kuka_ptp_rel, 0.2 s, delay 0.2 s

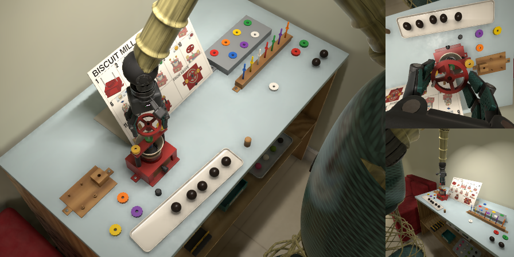R joints 132 -6 25 108 -32 -28 85, 675 29 1015, 0 0 -100, 57 82 0, 74. Torso joints 792. Base. Camera 146 552 2062, 33 -46 -83, -81 -58 0

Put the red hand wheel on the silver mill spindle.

PTP_REL {A1 0.18, A2 0.27, A3 -0.11, A4 0.39, A5 -0.09, A6 0.31, A7 -0.08}
GRIP(64.5)
SET_base({forward 0.1, left 0.0, turn_left 0.05})
